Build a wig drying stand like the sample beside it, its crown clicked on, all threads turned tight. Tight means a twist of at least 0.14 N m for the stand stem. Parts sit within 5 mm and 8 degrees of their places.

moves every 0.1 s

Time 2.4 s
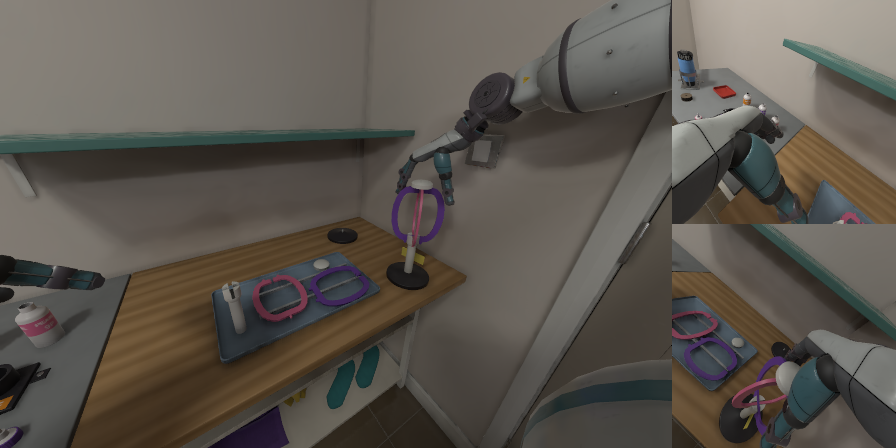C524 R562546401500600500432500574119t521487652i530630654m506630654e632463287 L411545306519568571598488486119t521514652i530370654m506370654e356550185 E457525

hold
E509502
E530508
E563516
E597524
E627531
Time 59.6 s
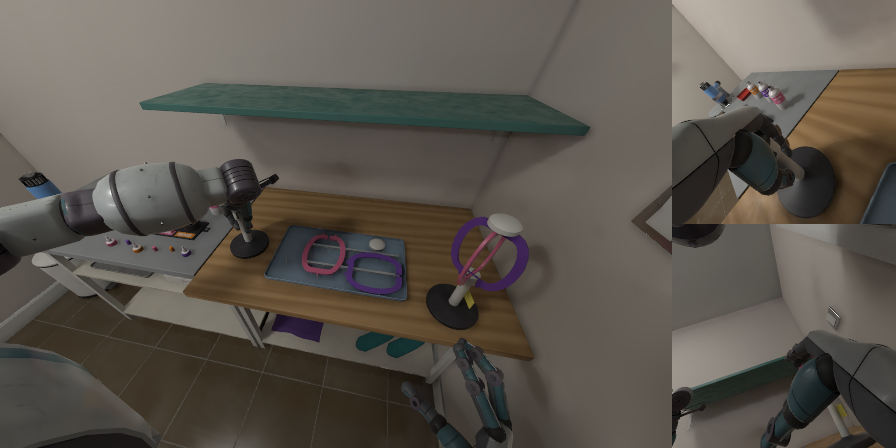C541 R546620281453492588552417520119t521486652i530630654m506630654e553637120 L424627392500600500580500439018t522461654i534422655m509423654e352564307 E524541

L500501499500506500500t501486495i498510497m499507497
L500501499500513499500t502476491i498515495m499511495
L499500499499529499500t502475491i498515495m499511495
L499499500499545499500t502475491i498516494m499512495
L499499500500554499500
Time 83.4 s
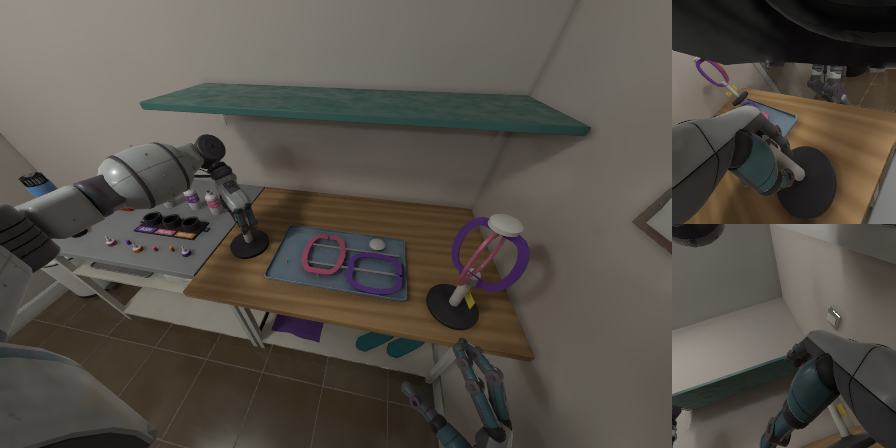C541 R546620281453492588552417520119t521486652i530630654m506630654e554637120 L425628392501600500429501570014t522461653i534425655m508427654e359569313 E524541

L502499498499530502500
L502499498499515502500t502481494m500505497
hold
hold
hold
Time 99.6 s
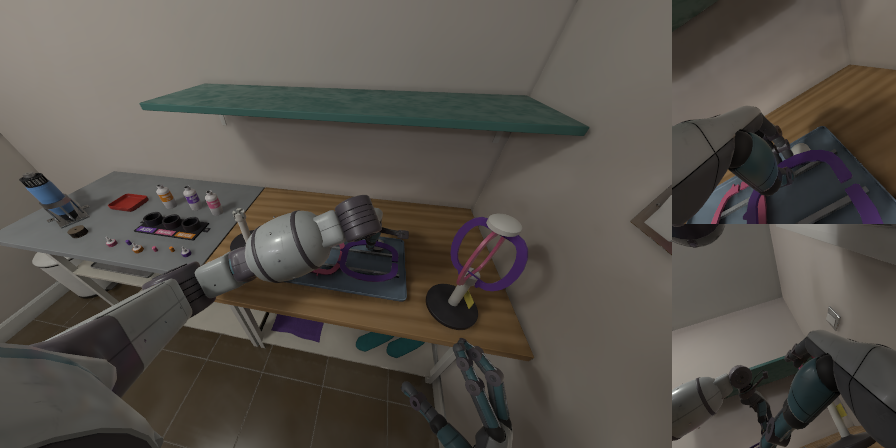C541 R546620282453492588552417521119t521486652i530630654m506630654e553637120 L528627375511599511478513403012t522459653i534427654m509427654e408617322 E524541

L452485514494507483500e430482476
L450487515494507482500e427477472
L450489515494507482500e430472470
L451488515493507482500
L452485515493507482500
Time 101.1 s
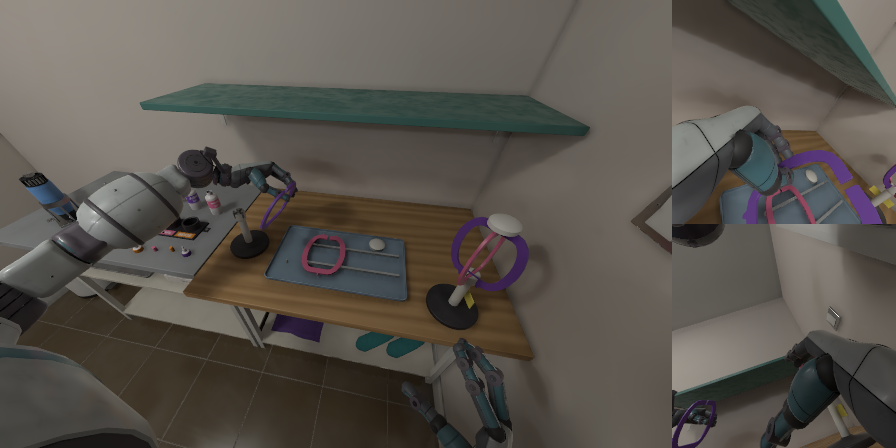C541 R546620282453492588552417521119t521486652i530630654m506630654e554637120 L463595396579549464457504410012t522459653i534427654m509427654e354592294 E524541

L459480515489505484500
L459481515489505484500
L459483515489505484500t502483495i498508498e513509512
L459485515489505484500
L462489514489505486500
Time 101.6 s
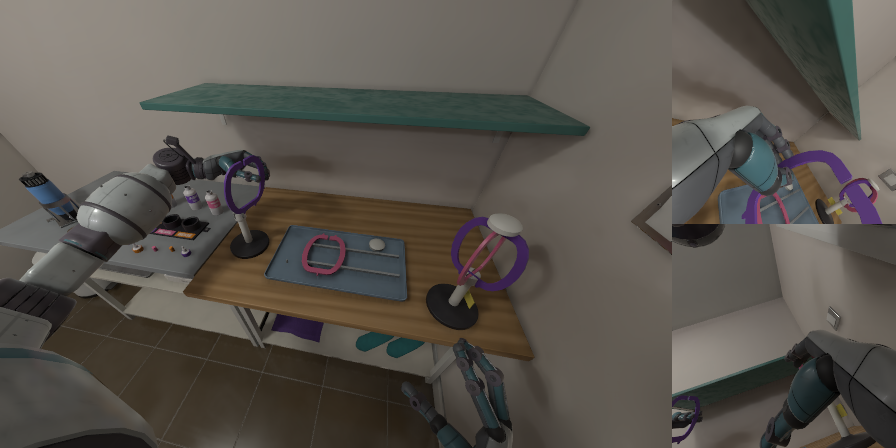C541 R546620281453492588552417521119t521486652i530630654m506630654e553637120 L442584403586518452451501413012t521459653i533427655m509427654e360598297 E524541

L467493512490505488500
L476500509492504491500
L485507505495502494500t502485495i499508497
L494514502497501497500
L499516500
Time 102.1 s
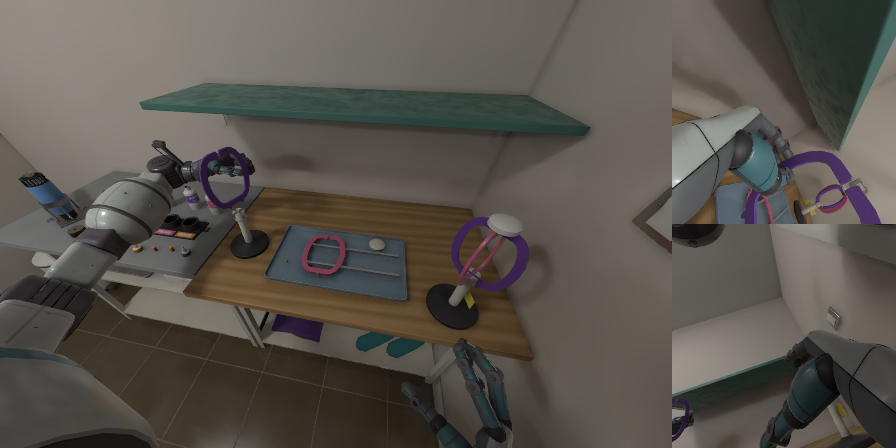C541 R546620281453492588552417520119t521486652i530630654m506630654e553637120 L431584407585500447447499415012t521459653i534428654m509427654e365601301 E524541

L501512500
Lt503483495
hold
hold
hold
L500502500499500501500
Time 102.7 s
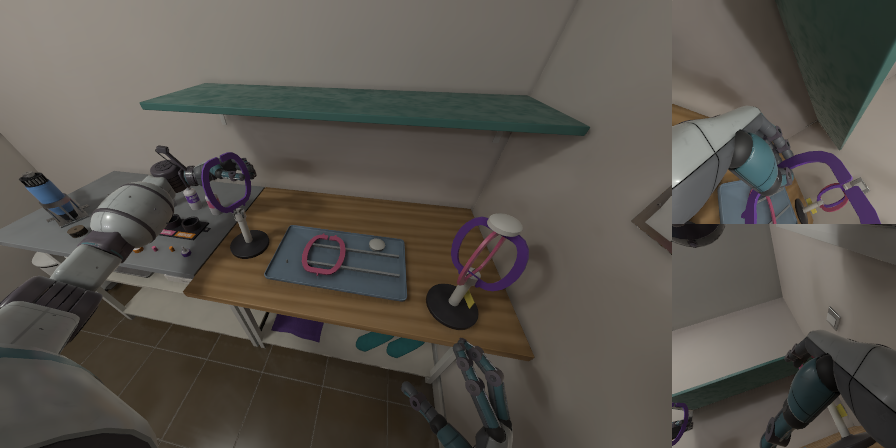C541 R546620281453492588552417520119t521486652i530630654m506630654e553637120 L431587407584500446446499416012t521459653i534428654m509427654e366602302 E524541

L500504499498500502500
L500506499
L501507499
L501508500e499499498
L500507500e499499498
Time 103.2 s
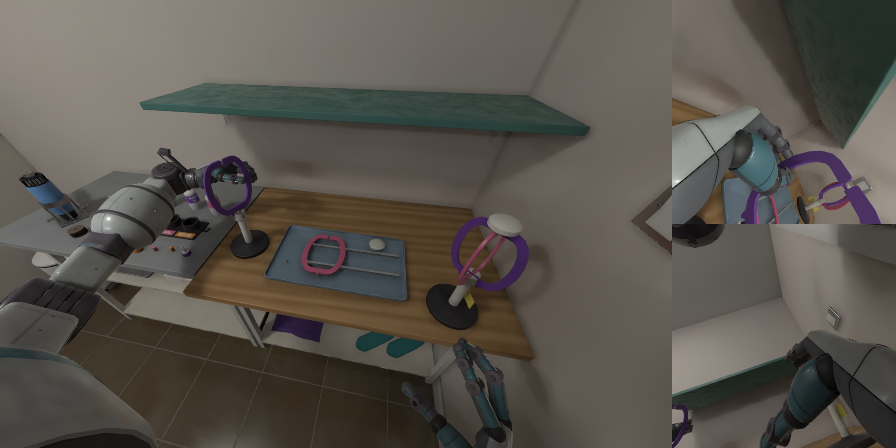C541 R546620282453492588552417520119t521486652i530630654m506630654e553637120 L431590406584500446446497416012t521459653i534427654m509427654e365602301 E524541

L499506500
L500506500
L500504500
hold
hold
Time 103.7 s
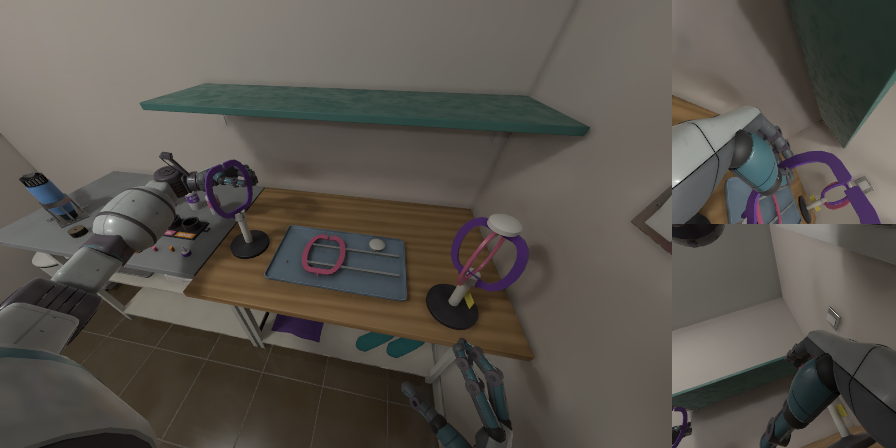C541 R546620282453492588552417520119t521486652i530630654m506630654e553637120 L431592406584500446446497416012t521459653i534427654m509427654e366603301 E524541

hold
L500503500
L500505500
L500507500
L500507500
L500507500
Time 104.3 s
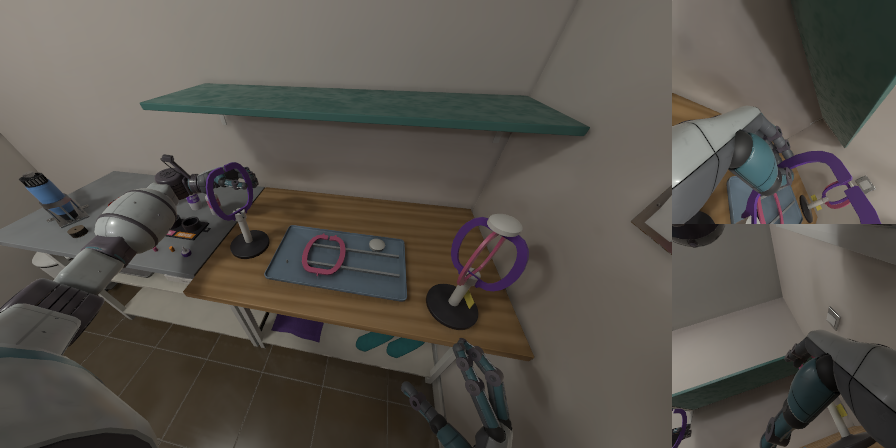C541 R546620282453492588552417520119t521486652i530630654m506630654e553637120 L431595406584500446446497416012t521459653i534427654m509427654e366604301 E524541

L500506500
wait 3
Lt501491498i499504499m500504499
Lt500501500i500501500m500501500
Li500499500m500499500
hold
Lt500500499i500499500m500499500
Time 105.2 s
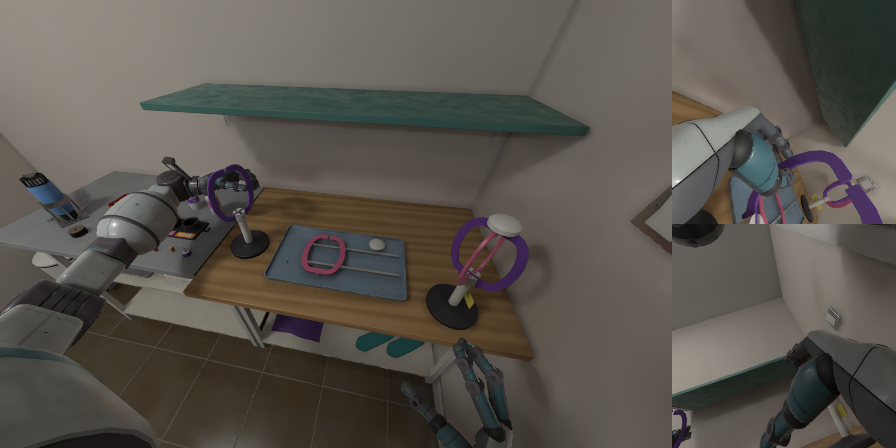C541 R546620282453492588552417520119t521486652i530630654m506630654e553637120 L431596406584500446446497416015t522461653i534426655m509426655e367604301 E524541

Lt500501500i500499500m500499500
Lt500505500i500495500m500495500
Lt500510500i500490499m500490499
Lt500511500i500488500m500488500
Lt500511500i500488500m500488500
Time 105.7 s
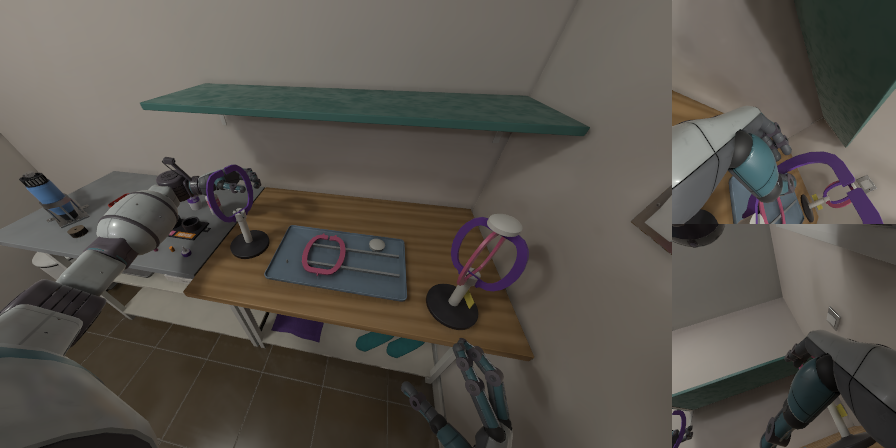C541 R546620282453492588552417520119t521486652i530630654m506630654e553637120 L431596406584500446446497416036t522471653i534414654m509414654e367604301 E524541

Lt500511500i500489500m500489500
Lt500507500i500492500
Lm500496500
hold
hold
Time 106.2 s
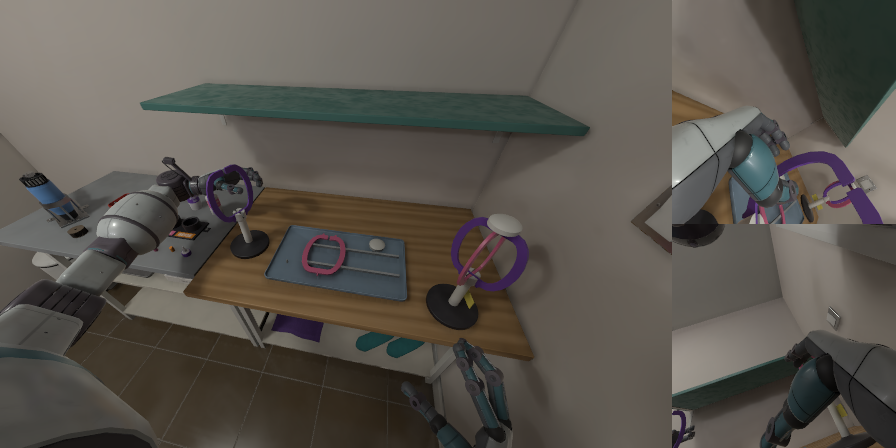C541 R546620282453492588552417520119t521486652i530630654m506630654e553637120 L431596406584500446446497416054t522479653i534405655m509405654e367604301 E524541

hold
L496500503
L489500507
L481500512
L476500515
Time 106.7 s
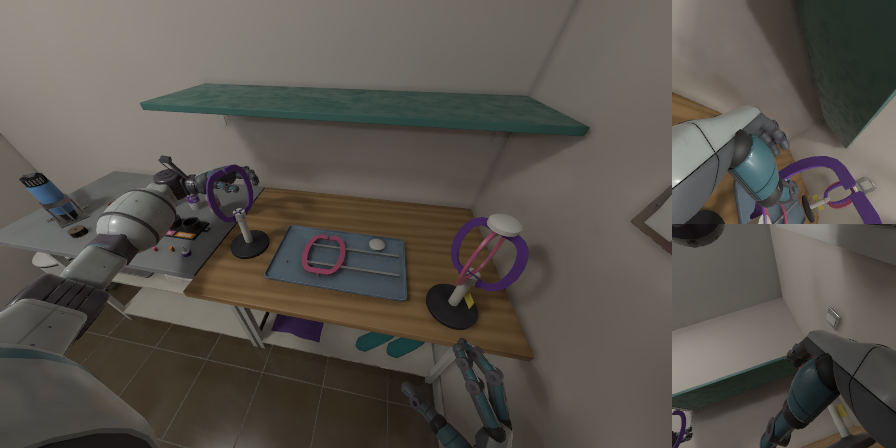C541 R546620282453492588552417520119t521486652i530630654m506630654e553637120 L426596410584500446446497416054t522479653i534405655m509405654e368603303 E524541

L475501513499499502500
L477503505499497503500
L479506494498494505500
L480509484496492508500e476502468
L480511478495491510500e475507459
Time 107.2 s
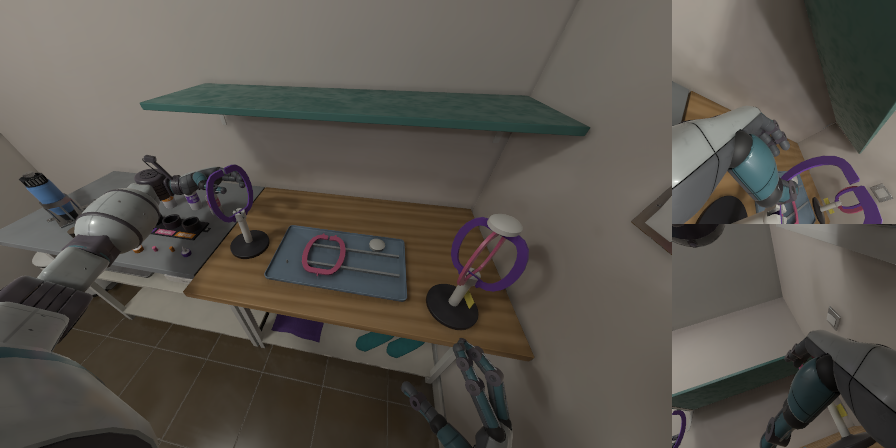C541 R546620282453492588552417521119t521486652i530630654m506630654e554637120 L415599409588506454455488412054t522479653i534405655m509405654e363600300 E524541

L482513474494490510500e479514455
L483514472493489510500e482516453
L484514470492489510500e485515452
L484514469492490510500e483508452
L485515468491490510500
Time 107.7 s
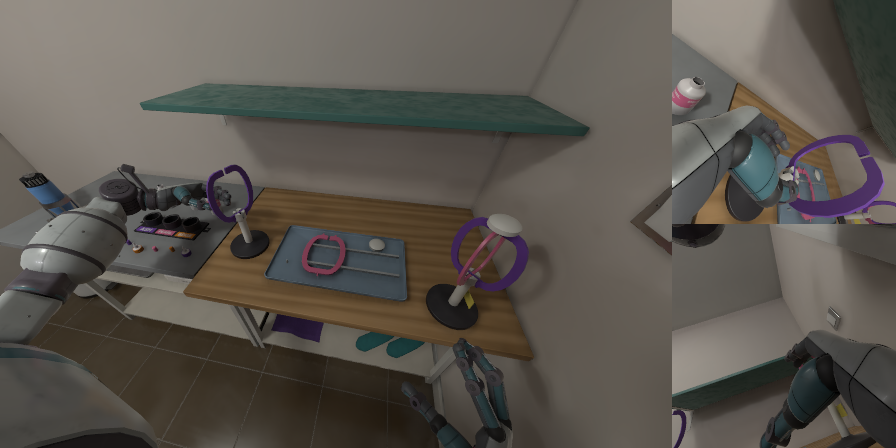C541 R546620281453492588552417521119t521486652i530630654m506630654e554637120 L406607395594517470476470408054t522479653i534405655m509405654e353607276 E524541

L487515467491489511500
L490514466491489511500
L494513466490488511500
L498512467490488511500
L504511468491488512500
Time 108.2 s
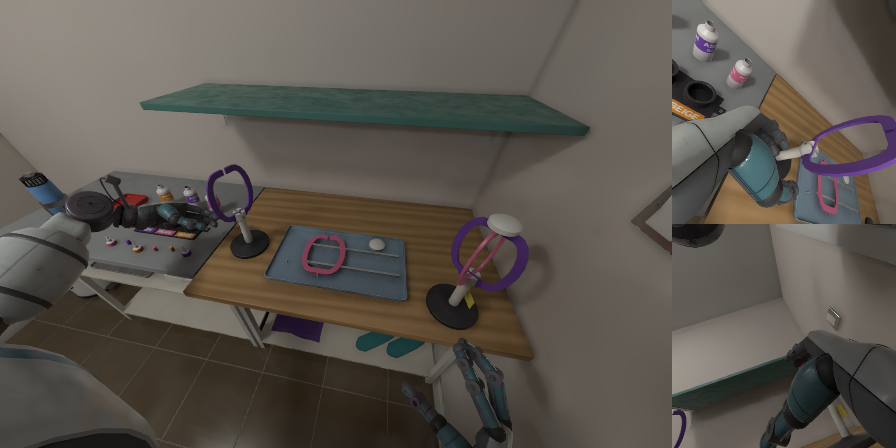C541 R546620282453492588552417520119t521486652i530630654m506630654e554637120 L402615379594532487504452412054t522479653i534405655m509405654e344602251 E524541

L509509470492489513500
L515507472492489513500
L520504475491489513500
L525502477491489513500
L529500480492489514500
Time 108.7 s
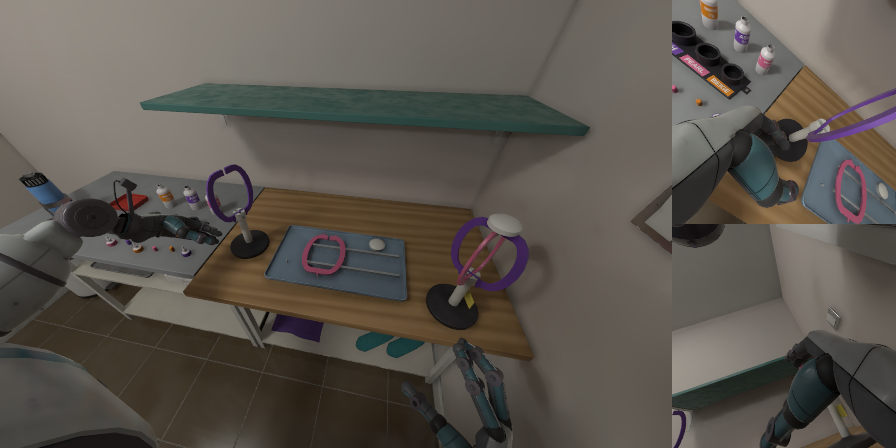C541 R546620282453492588552417520119t521486652i530630654m506630654e553637120 L411618366585552500534445424054t522479653i534405655m509405654e338593237 E524541

L533500482492489514500
L536498484491490514500
L538498487490490514500
L540499491490490514500
L541500495491490514500e495454565
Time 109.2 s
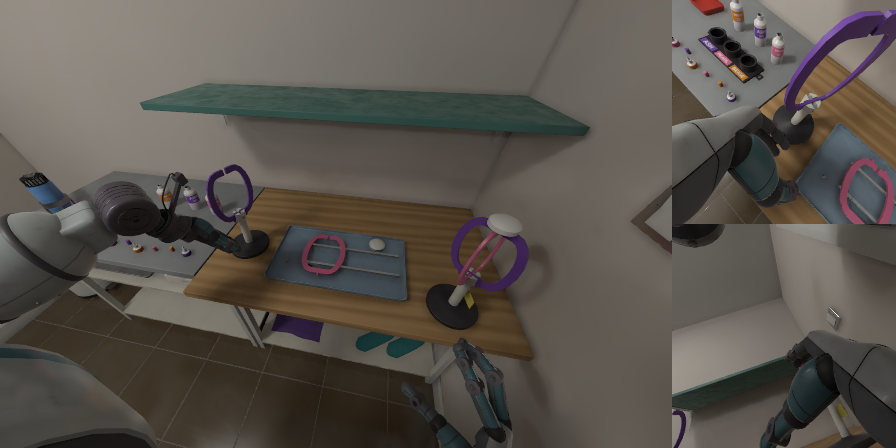C541 R546620282453492588552417520119t521486652i530630654m506630654e553637121 L428618360569572505561446441054t522479653i534405655m509405654e333579250 E524541

L539501498491491514500
L534501502493492512500
L530501504494493511500
L528501505495494510500
L527502507495494510500
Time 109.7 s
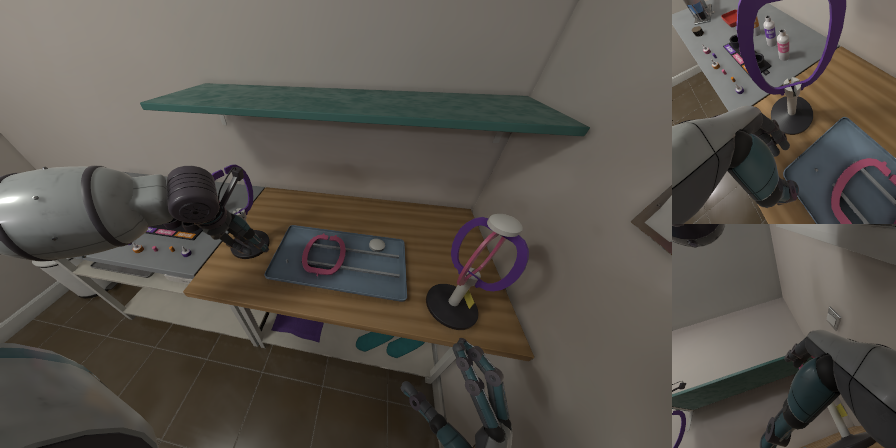C541 R546620282453492588552417520119t521486652i530630654m506630654e553637120 L444619361552585505578455456054t522479653i534405655m509405654e337551286 E524541

L526503509495494510500e534438567
L526503511496495510500e541449562
L529504514496495511500e547461561
L532505518497495512500e558467563
L534507521497495513500e564471561
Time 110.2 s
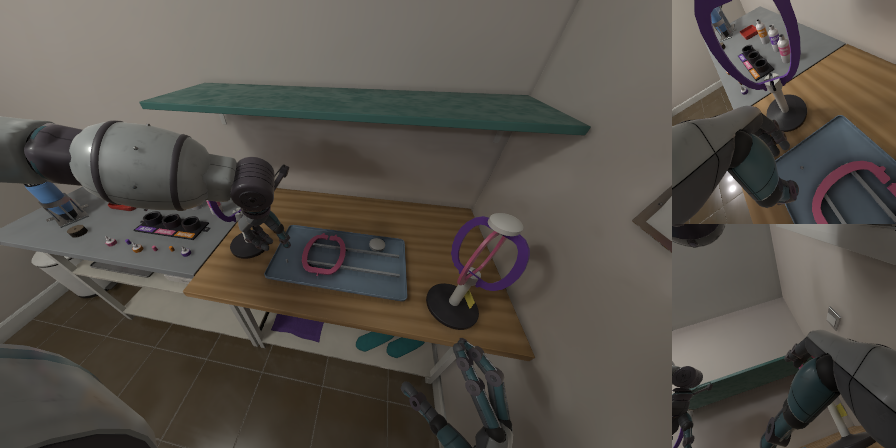C541 R546620281453492588552417520119t521486652i530630654m506630654e553637120 L457621368535594504589469467054t522479653i534405655m509405654e360526318 E524541

L535507523497495514500
L535510524496494514500
L535513524496494514500
L533517523496494514500
L527519519497495511500
